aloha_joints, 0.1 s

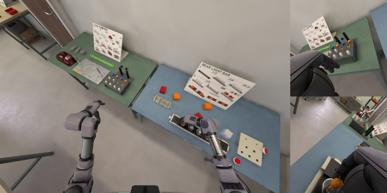R joints -14 30 104 61 -67 -60, 350 -329 63, 0 0 -100, 51 86 0, 16, tips 15 31 124, 22 62 126, 5 62 125, -12 43 56, -28 40 51. L joints -10 14 132 10 -84 10, 400 309 232, 0 0 -100, -100 0 0, 96, tips 15 12 123, 26 -105 124, 5 -106 125, -16 -106 122, -40 -102 103. Torso joints 652. Base. Head 0 66. Camera 220 0 892, 41 0 -91, 0 -100 0
[-0.183, 0.250, 2.301, 0.169, -1.458, 0.167, 1.00, 0.015, 0.012, 0.123, 0.026, -0.105, 0.124, 0.005, -0.106, 0.125, -0.016, -0.106, 0.122, -0.040, -0.102, 0.103, -0.243, 0.525, 1.809, 1.059, -1.169, -1.044, 0.16, 0.015, 0.031, 0.124, 0.022, 0.062, 0.126, 0.005, 0.062, 0.125, -0.012, 0.043, 0.056, -0.028, 0.040, 0.051, 0.652, 0.000, 0.000, 0.000, 0.001, 1.149]

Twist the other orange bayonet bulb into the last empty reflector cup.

[-0.183, 0.249, 2.301, 0.169, -1.458, 0.166, 1.00, 0.015, 0.012, 0.123, 0.026, -0.105, 0.124, 0.005, -0.106, 0.125, -0.016, -0.106, 0.122, -0.040, -0.102, 0.103, -0.237, 0.514, 1.785, 1.054, -1.164, -1.064, 0.01, 0.020, 0.063, 0.110, 0.020, 0.042, 0.118, 0.005, 0.048, 0.118, -0.012, 0.043, 0.056, -0.027, 0.040, 0.051, 0.652, 0.000, 0.000, 0.000, 0.001, 1.149]
